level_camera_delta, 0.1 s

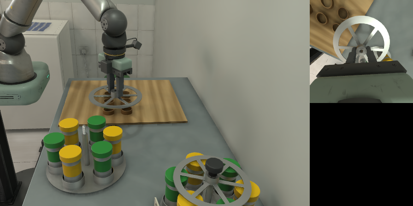R -111 402 833, 0 100 0, 73 0 -68, 31. Base. Camera 1414, 2 47 88, 100 -5 0

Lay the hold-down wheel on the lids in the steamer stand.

R484488452499495500469
